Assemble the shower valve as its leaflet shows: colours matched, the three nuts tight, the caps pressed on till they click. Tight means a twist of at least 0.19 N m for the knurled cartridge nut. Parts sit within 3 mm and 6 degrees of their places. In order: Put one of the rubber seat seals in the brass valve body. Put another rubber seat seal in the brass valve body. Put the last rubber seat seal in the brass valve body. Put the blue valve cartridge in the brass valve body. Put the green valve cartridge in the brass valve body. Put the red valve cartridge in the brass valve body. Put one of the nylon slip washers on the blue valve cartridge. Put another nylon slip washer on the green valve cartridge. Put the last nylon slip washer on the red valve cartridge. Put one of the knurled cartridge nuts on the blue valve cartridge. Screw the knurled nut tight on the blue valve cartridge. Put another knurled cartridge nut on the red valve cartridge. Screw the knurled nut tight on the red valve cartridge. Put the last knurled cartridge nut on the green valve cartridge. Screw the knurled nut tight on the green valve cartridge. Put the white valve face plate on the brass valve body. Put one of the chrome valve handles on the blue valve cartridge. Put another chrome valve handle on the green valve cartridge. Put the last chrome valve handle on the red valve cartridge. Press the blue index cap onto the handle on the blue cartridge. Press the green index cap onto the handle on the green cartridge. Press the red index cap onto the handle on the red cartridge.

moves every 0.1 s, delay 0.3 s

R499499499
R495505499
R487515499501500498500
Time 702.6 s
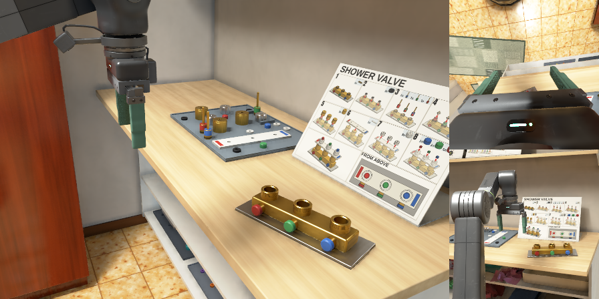C523 R461559405500600500458500591110e387512351

R480528498502499496500
R475538498503499495500
R473544499504499493500
R471545499504498492500
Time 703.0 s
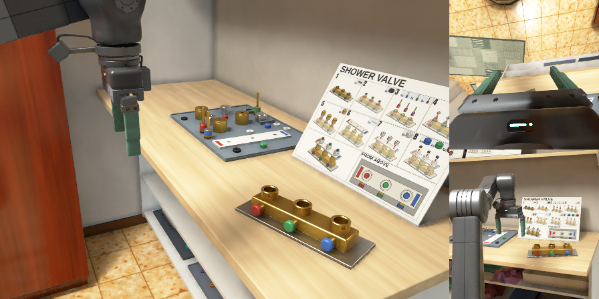C523 R456566405503600501458500591110e382509348

R470545499505498492500
R470544499505498491500
R470544499504498492500
R470544499504498493500
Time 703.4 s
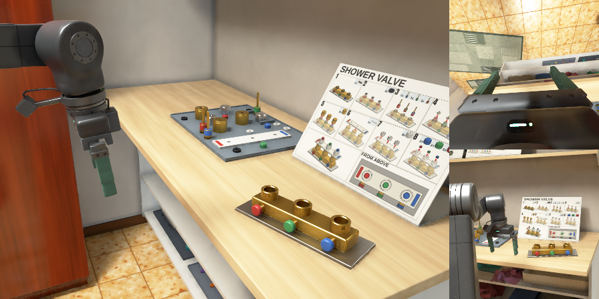C523 R443589406515599508456500590110e371504341

R475539499503499495500
R482532499502499498500
R490521499
R496508499
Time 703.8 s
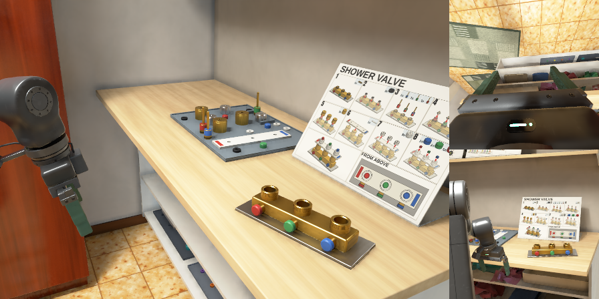C523 R431606406524596512454501589110e365502339

hold
hold
hold
hold
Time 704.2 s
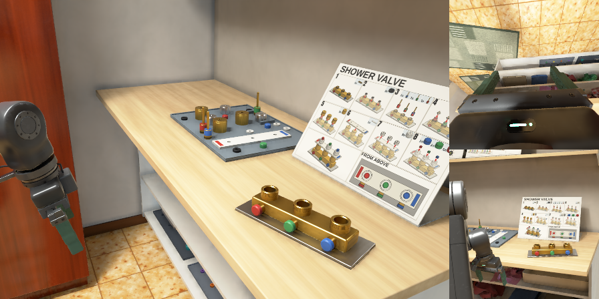C523 R430610406524596513453500588110e366503340

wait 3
R500499499
R500497499
R500493499e499493499
R500488499e500487500
R500484499e500483501
R499482499e500481500
R499478499e499479499
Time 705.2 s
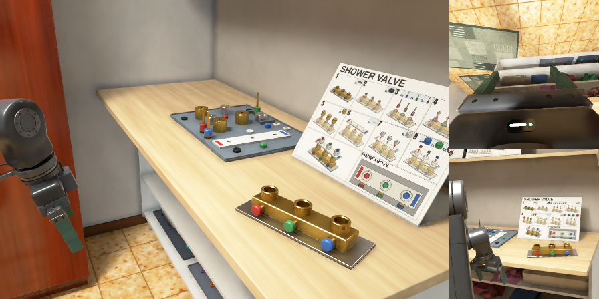C523 R430607406524596513453500588110e365500340

R500474500e498478497
R500474500e499479498
R500477499e499479499
R500479499e500479500
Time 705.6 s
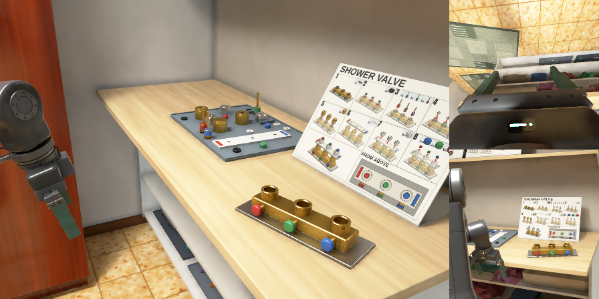C523 R430598406524596513453500588110e365491339

R500479499e500479500
R500480499e500479500
R500480499e500479500
R500479499e499479499
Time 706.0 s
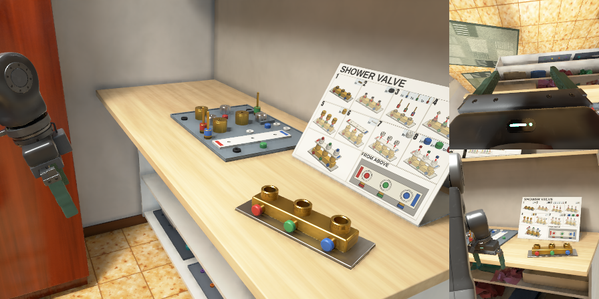C523 R430589406524596513453500588110e365482339

R499479499e499480499
R499480499e499480500
R500480499e500480500
R500480499e500480500
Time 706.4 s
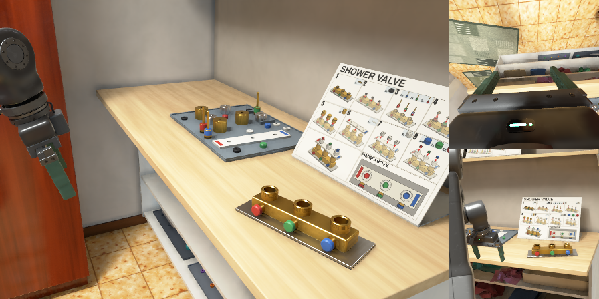C523 R430580406524596513453500588110e365473339

R500481499e500480500
R500479499e500480500
R500479499e500480500
R500480499e500480500
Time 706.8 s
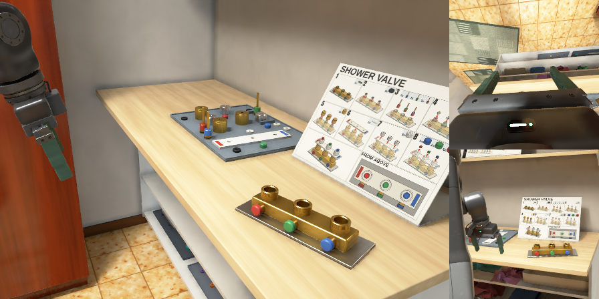C523 R430572406524596513453500588110e365465339

R500480499e500480500
R500480499e500480500
R500480500e500480500
R500480499e500480500
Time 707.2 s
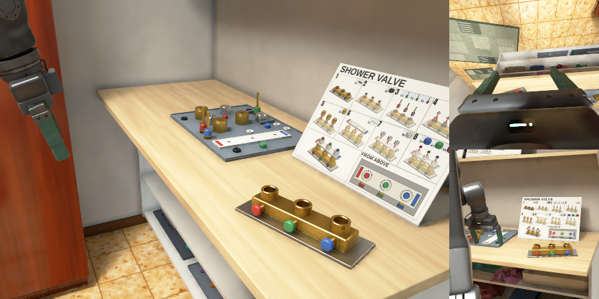C523 R430563406524596513453500588110e365456339

R499479499e499479499
R499479499e499479499
R500479499e500480500
R500480499e500480500
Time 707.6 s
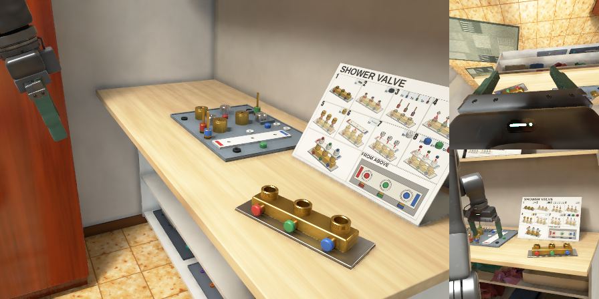C523 R430555406524596513453500588110e365447339

R500480499e500480500
R500481499e500480500
R500483499e501480502
R500487499e501482503
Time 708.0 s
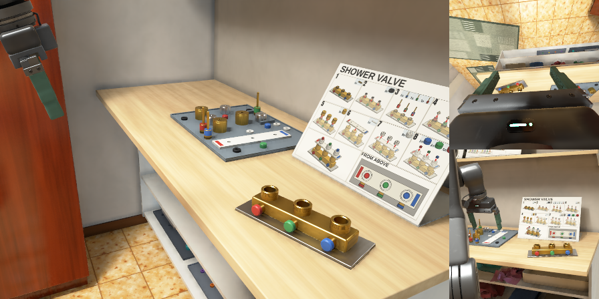C523 R430545406524596513453500588110e365439339

R500491499e501488502
hold
hold
hold
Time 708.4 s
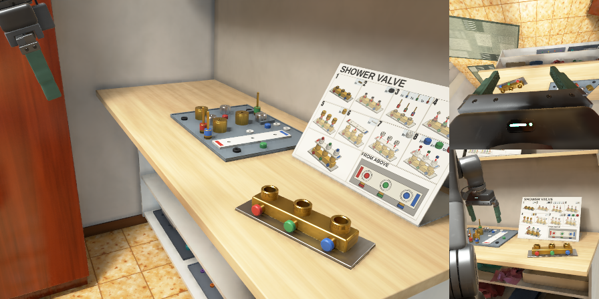C523 R430539406524596513453500588110e366432340

hold
hold
hold
B503503500
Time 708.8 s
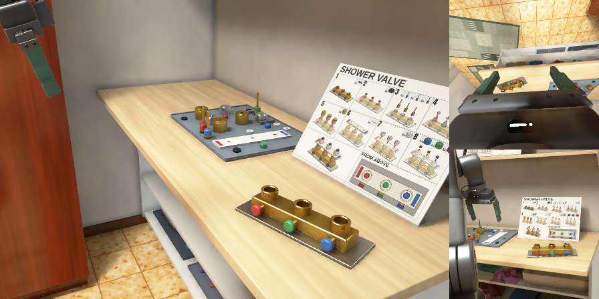C523 R430539406524596513453500588110e366432340

B508508500
R500499501 B513514500
B517518500
R500500501 B521522500
B525527500
B530531500
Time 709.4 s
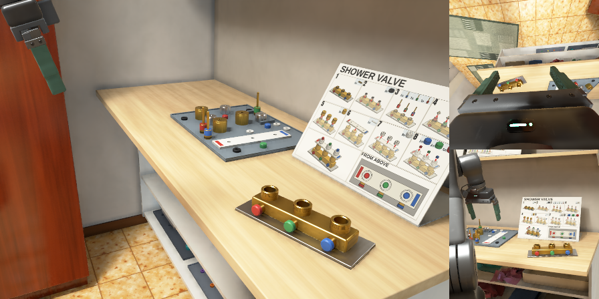C523 R432539411524596513453500588110e368432346

B533535501
B536538501
B539541500
B543544500
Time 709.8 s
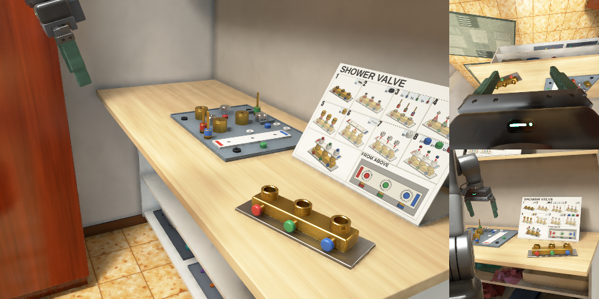C523 R439539429524596513453500588110e375432363

B545547500
B547549500
B548551500
B549552501
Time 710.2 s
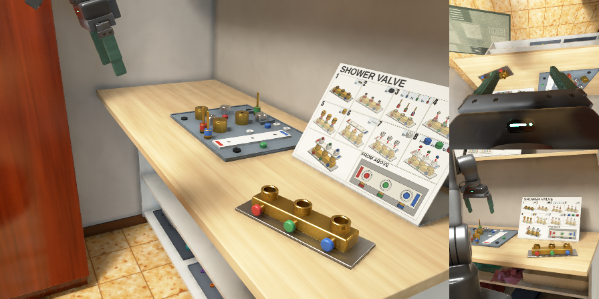C523 R449539453524596513453500588110e385432387

B550553501
B551553500
B551553500
B550552500
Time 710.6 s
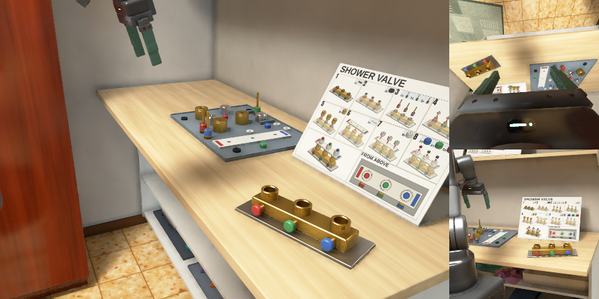C523 R461539482524596513453500588110e397432416

B549552501
B548550501
B546549500
B544546500
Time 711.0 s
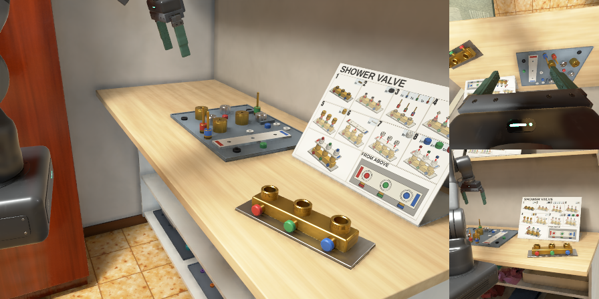C523 R473539511524596513453500588110e410432445

B542544500
B539541501
B536538500
B532534500
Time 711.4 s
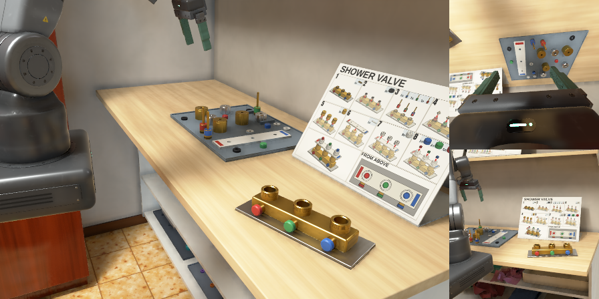C523 R484539537524596513453500588110e420432471

B528530500
B524525500
B521521500
B516517500
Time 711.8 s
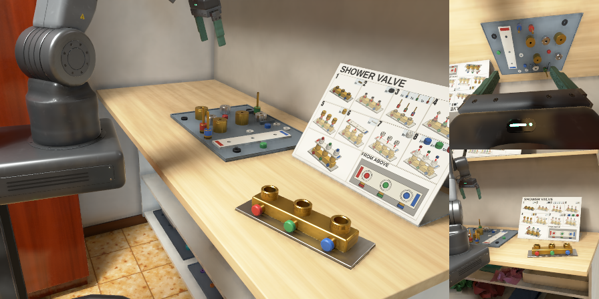C523 R491539555524596513453500588110e428432490

B512512500
B507507500
hold
hold
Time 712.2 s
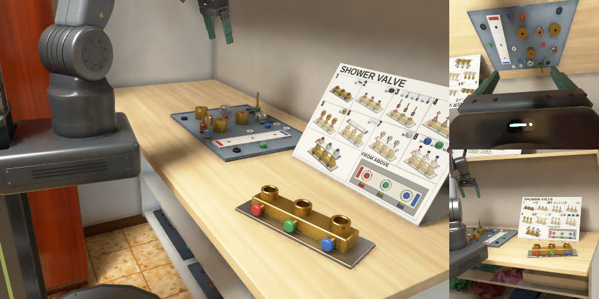C523 R496539565524596513453500588110e432432499

hold
hold
hold
R502497502
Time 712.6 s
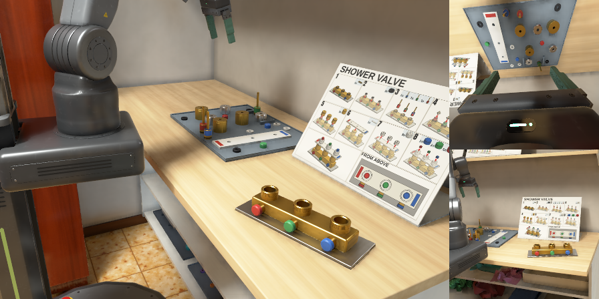C523 R496539567524596513453500588110e433432500

R504496504
R506500506
R505503506
R503503503500501499500
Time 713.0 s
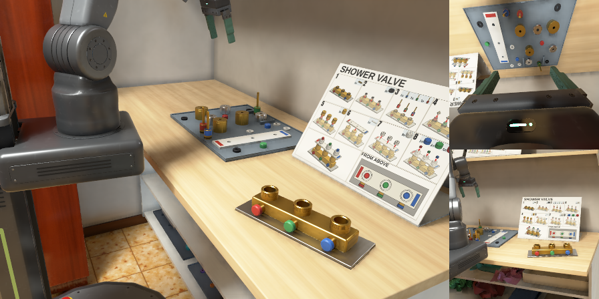C523 R497538568524596513453500588110e433432501

R501501500
hold
hold
R494504502500501501500
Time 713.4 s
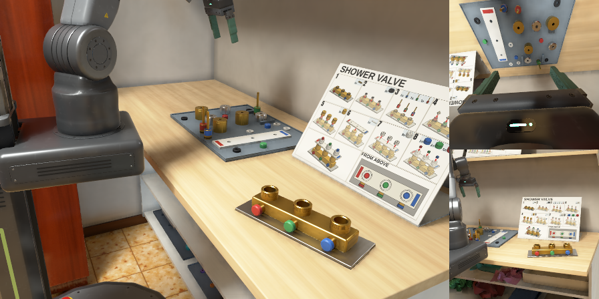C523 R499539570525596512453500588110e434433503

R488512505500503501460
R483525509499505502460
R479536511498506504460
R476542512498507505500
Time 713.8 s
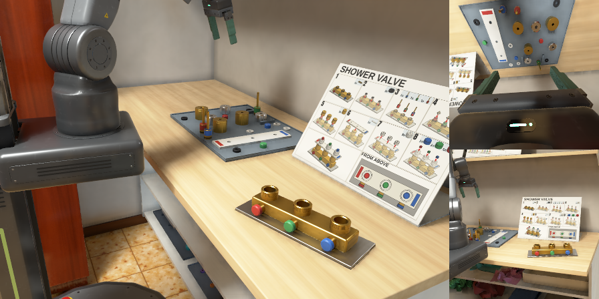C523 R497542571524596512455500589110e434433505

R475542512498507506460
R474541513498507506464
R474541513498508507500
R474540513498508507500
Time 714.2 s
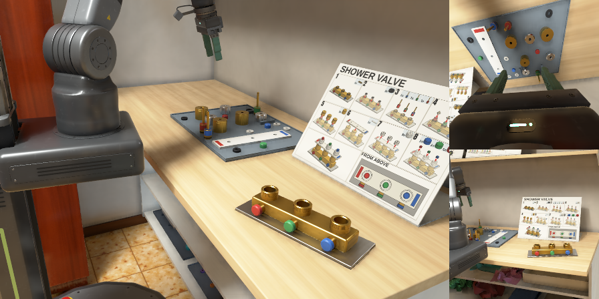C523 R487559577518598507464500593070e437438518

R474540513499508507500
R473539513499508507500
R472539514499508507500
R473539514499507506500
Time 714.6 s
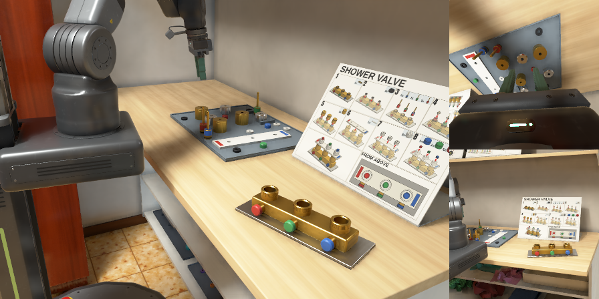C523 R476577583509600502476500597038e438447533

R476538513500507504500
R482531509500505502500
R488523505501503501500
R494512502
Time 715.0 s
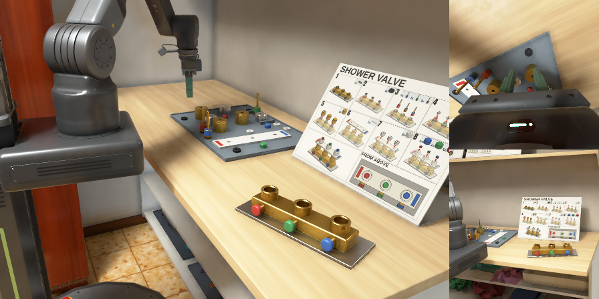C523 R464596591501600500488500599038e437458547

R498504499
hold
hold
R501511499
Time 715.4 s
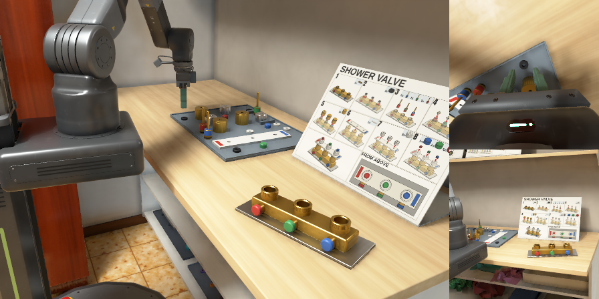C523 R462601592500600500490500599038e436462551

R501523499
R500527499
R500522499500500500500
R500513499
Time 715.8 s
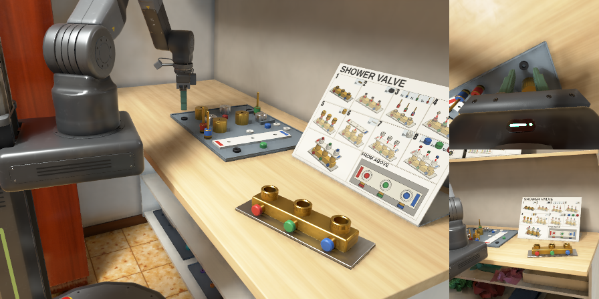C523 R462607592500600500490500599038e437466554

hold
hold
R500499499500500500483
R500499499
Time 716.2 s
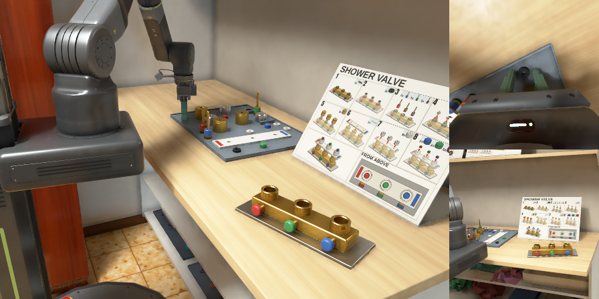C523 R462612592500600500490500599038e438471558

hold
hold
hold
hold
R499499499500500500495
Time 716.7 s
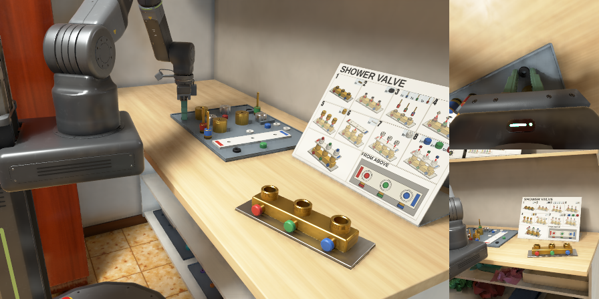C523 R462612592500600500490500599024e438471558

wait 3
R498489492
R496480483
R496480467
R499486453
R505490447500501500500
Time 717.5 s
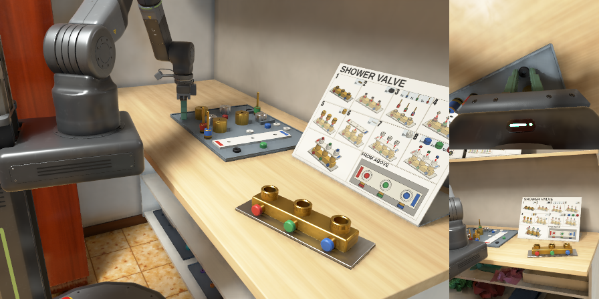C523 R462609590500600500490500599024e437466555

R511493446500502500500
R517495447500504500500
R521495448499505500500
R524495450499506500500
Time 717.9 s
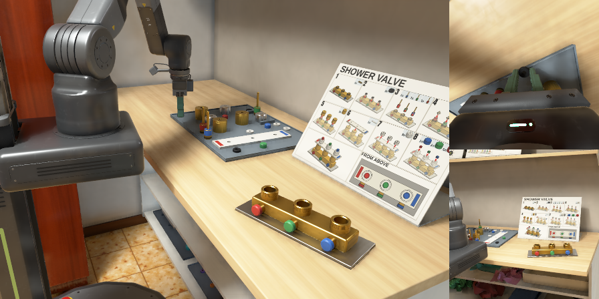C523 R462604570500600501491499600024e439458545

R526496451500506500500
R529497453500507500500
R530497454499507500500
R532496455499507499500
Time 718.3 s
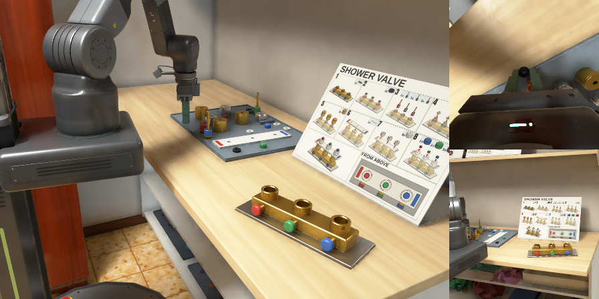C523 R471602548500600501499499600024e450453536

R533496455500508499500
R534497455500508500500
R534497456499508500500
R535497457499508499500
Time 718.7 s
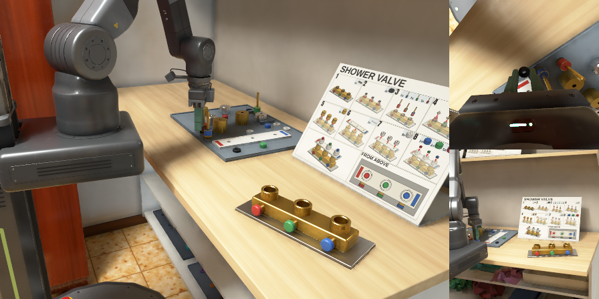C523 R485600526500600501511499599024e463452525

R536497458499509499500
R536497458500509500500
R536497458500508500500
R536497458499508499500
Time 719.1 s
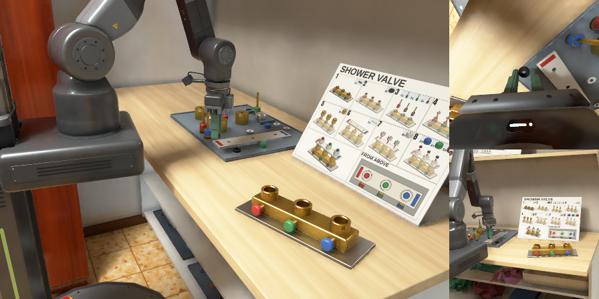C523 R498599509500600501521500598024e475451510

R537496458499509499500
R537496458499509500500
R536497458499508500500
R535497458499508499500
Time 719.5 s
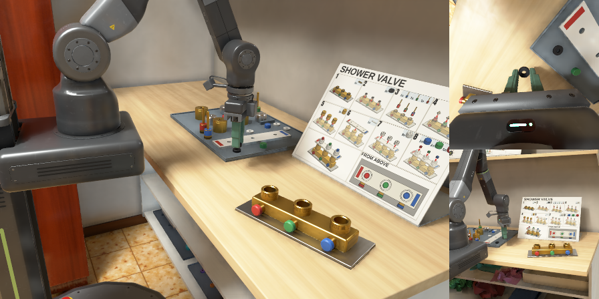C523 R513598491500600501534499594024e484452495

R535496457499509499500
R534496457500509500500
R533497457500508500500
R532497456499508500500
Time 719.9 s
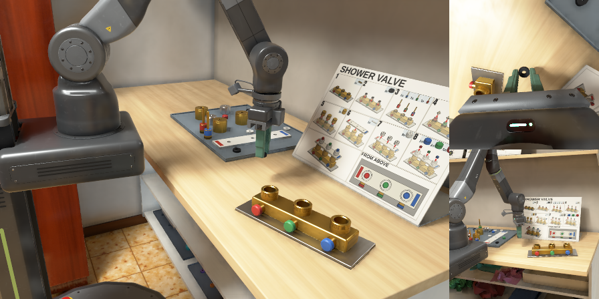C523 R528597472500600500546500589024e490455481

R531496456499508499500
R530496455500507499500
R528497454500507500500
R525497452499507500500
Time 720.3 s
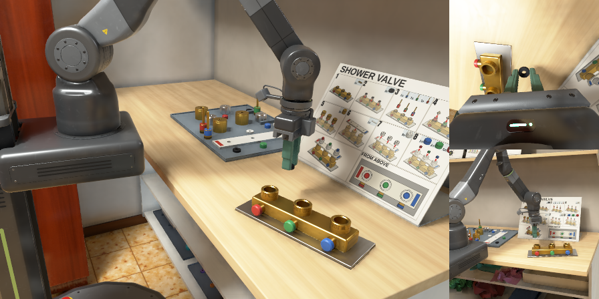C523 R542596452499600500556500583024e495460469

R522497451499506499500
R518497450500505499500
R513498450500504500500
R506499458
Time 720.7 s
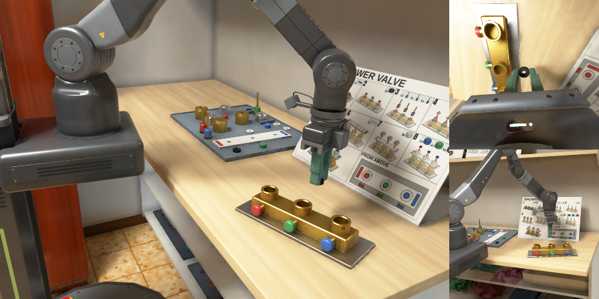C523 R553595431499600500565500576024e500466456

R500500469
R498500484
R498500495
hold
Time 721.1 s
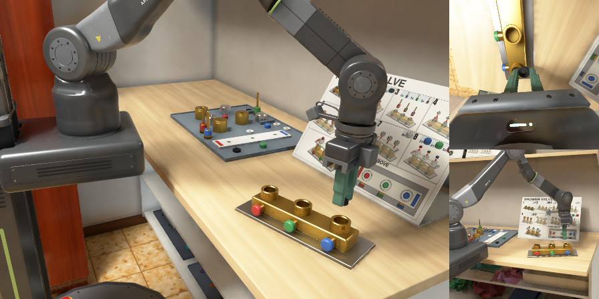C523 R558594410500600501568500573023e501471446

hold
hold
hold
R498498502
